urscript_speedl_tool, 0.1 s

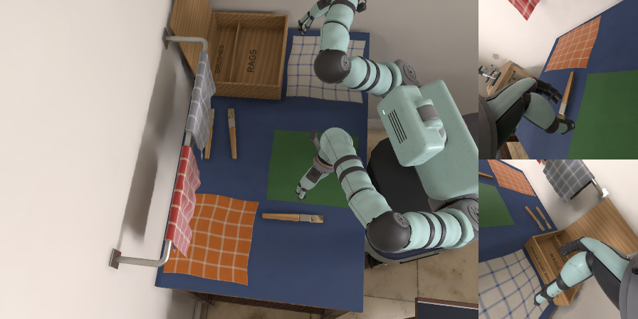R 141 1130 900, 0 100 0, -97 0 -23, 81, tips 13 -10 103, 18 89 104, 3 90 105. L 91 1268 427, 3 100 1, 68 -3 73, 45, tips 12 -10 104, 18 -68 105, 4 -68 106. Base. Camera 1364, -8 92 38, 100 9 0

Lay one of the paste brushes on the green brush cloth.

speedl(in_tool([0.000, 0.000, 0.000, 0.00, 0.00, 0.00]), a=5) # right
rq_move(0) # right
set_thumb([0.000, 0.000, 0.000]) # right
set_index([0.000, 0.000, 0.000]) # right
set_middle([0.000, 0.000, 0.000]) # right
speedl(in_tool([-0.008, -0.086, 0.013, 0.00, 0.03, -0.59]), a=5) # left
rq_move(111) # left
set_thumb([0.000, 0.000, 0.000]) # left
set_index([0.000, 0.000, 0.000]) # left
set_middle([0.000, 0.000, 0.000]) # left
set_base([0.000, 0.000, 0.00])
